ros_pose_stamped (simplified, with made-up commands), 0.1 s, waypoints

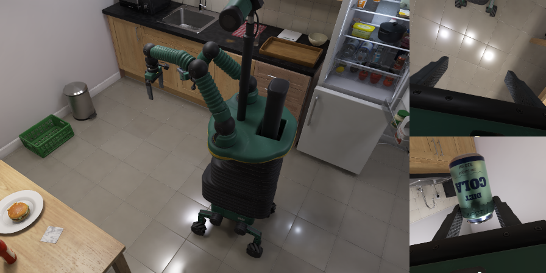R 579 -356 360, 79 -58 -17, 59 81 -1, 58. L 527 84 472, 0 0 -100, 0 100 0, 110. Base. Camera -298 1281 1513, 28 -65 -70, -92 -39 -1
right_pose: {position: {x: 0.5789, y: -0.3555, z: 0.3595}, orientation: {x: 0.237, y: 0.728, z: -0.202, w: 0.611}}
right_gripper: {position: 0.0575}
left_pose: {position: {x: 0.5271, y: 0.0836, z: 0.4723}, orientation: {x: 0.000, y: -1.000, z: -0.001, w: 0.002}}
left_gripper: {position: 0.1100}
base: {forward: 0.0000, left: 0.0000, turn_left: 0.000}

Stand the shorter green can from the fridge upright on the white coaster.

right_pose: {position: {x: 0.5773, y: -0.3546, z: 0.3608}, orientation: {x: 0.242, y: 0.725, z: -0.206, w: 0.611}}
right_gripper: {position: 0.0480}
left_pose: {position: {x: 0.5250, y: 0.0850, z: 0.4731}, orientation: {x: 0.000, y: -1.000, z: 0.000, w: 0.001}}
base: {forward: 0.0770, left: 0.0540, turn_left: 0.194}
